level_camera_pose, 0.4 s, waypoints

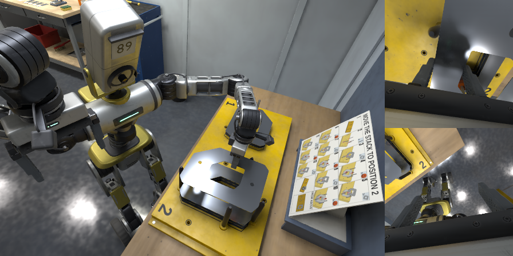R -224 348 260, 0 100 0, -74 0 -68, 110. L 197 655 499, -1 100 0, -44 -1 -90, 54. Base. Camera 814, 3 70 71, 100 -4 0
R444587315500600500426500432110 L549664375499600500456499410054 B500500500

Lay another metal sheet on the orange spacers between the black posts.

L549676375498600500456499410040
